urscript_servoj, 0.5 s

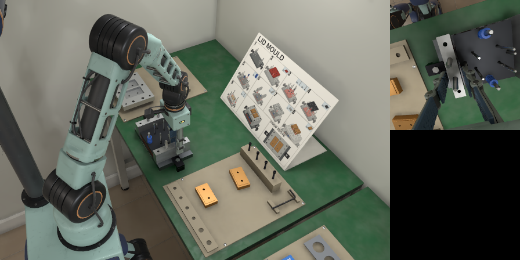R joints -31 28 10 118 -9 34 38, 354 270 57, 0 0 -100, -17 99 0, 34. Torso joints 335. Base. Camera 115 -566 1059, 23 64 -73, 94 -33 1
servoj([-0.5491, 0.4852, 0.1750, 2.0647, -0.1511, 0.6016, 0.6558])
rq_move(193)
set_torso([0.335])
set_base([0.000, 0.000, 0.0000])

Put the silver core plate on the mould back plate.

servoj([-0.5303, 0.3959, 0.1962, 2.0442, -0.1212, 0.7111, 0.6306])
rq_move(192)
